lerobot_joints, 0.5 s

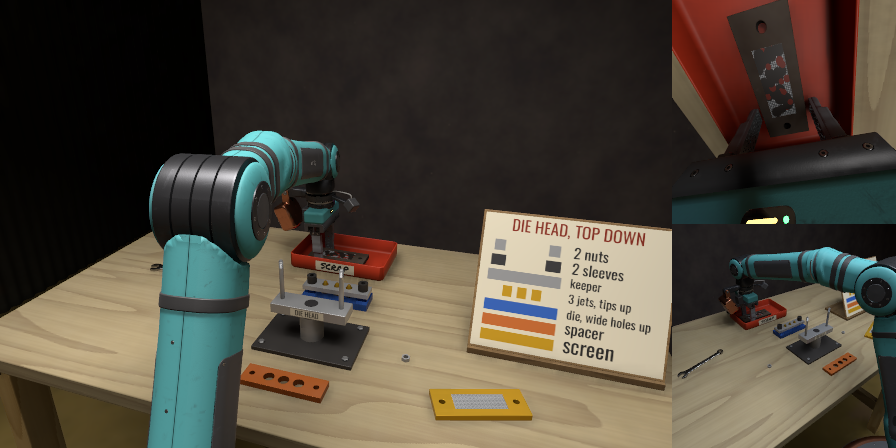R joints 18 19 85 -3 77 -81, 797 -251 17, -2 -4 -100, -89 45 0, 64. Base. Camera -254 -149 519, 92 -11 -38, -12 -99 0
{"j1.pos": 18.0, "j2.pos": 18.6, "j3.pos": 85.0, "j4.pos": -2.9, "j5.pos": 76.6, "j6.pos": -80.7, "grip.pos": 58, "forward.pos": 0.0, "left.pos": 0.0, "turn_left.pos": 0.0}

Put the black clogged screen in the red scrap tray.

{"j1.pos": 18.1, "j2.pos": 18.1, "j3.pos": 82.1, "j4.pos": -2.9, "j5.pos": 80.0, "j6.pos": -80.9, "grip.pos": 66, "forward.pos": 0.2, "left.pos": 0.1, "turn_left.pos": 0.0}
